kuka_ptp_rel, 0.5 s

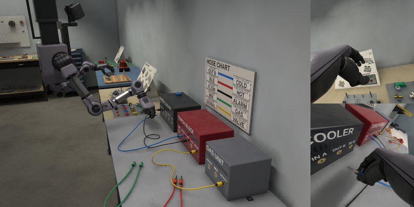R joints 19 18 93 -14 -99 80, 516 -476 94, 16 8 -98, 9 -99 -6, 10, tips 15 34 124, 21 59 126, 5 60 125, -12 43 55, -28 40 51. L joints -5 22 140 18 -55 30, 492 260 259, 58 -35 -73, -80 -12 -58, 41, tips 15 -19 124, 23 -75 125, 5 -74 125, -13 -75 122, -34 -75 109. Torso joints 504. Base. Camera -190 -1925 726, 43 84 -32, 89 -46 -3

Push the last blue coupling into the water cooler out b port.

R: PTP_REL {A1 8.02, A2 -2.10, A3 -13.38, A4 -5.01, A5 -4.22, A6 12.74}
R: GRIP(0.0)
R: SET_thumb({thumb_x -0.7, thumb_y 0.7, thumb_z 0.2})
L: PTP_REL {A1 0.00, A2 0.06, A3 -0.01, A4 0.01, A5 0.02, A6 0.04}
L: GRIP(40.9)
